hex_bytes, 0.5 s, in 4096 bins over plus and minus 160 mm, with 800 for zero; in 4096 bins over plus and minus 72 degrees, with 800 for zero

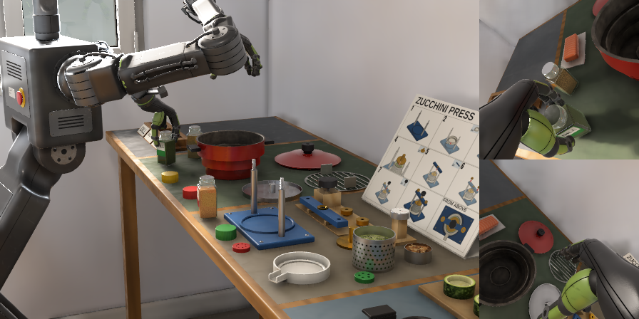R -20 307 1982, 0 100 0, 84 0 54, 96, tips 15 -12 123, 21 106 124, 4 106 125, -13 107 122, -28 104 102. L -226 536 2170, 0 100 1, -64 1 -77, 51, tips 15 -14 124, 24 -79 126, 6 -80 125, -10 -40 66, -21 -39 59. Base. Camera 611, 0 27 96, 100 1 0

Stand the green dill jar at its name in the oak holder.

800800800800800800000800800800800800800800800800800800800800800800800800800800800800BDD8196C77AB7EF8C27DD7F68BA7CB8008007EE7FF8007F3800800800
